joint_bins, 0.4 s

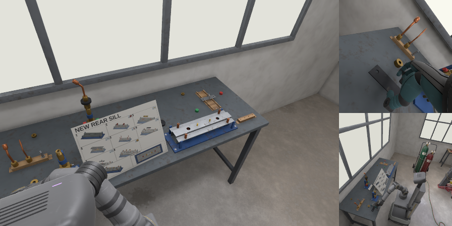R joints -26 36 27 96 -69 47 98, 459 325 16, 0 0 -100, 100 -8 0, 28, tips 13 11 91, 13 67 91, 5 37 62. Torso joints 455. Base. Camera -179 76 960, 63 -39 -67, -48 -88 7

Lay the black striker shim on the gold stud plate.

126 132 126 128 124 126 132 89 128 128 128 128 128 128 128 128 128 128 128 128 128
